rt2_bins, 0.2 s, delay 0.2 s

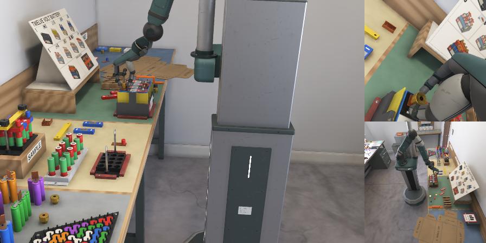R 144 477 954, 1 0 -100, 19 98 0, 13, tips 16 27 124, 15 65 126, 6 45 70. Base. Camera -1415 192 1431, 93 3 -37, 5 -100 4

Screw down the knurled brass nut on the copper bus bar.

0 128 128 128 128 128 128 245 125 132 128 131 124 128 128 128 128 128 128 128
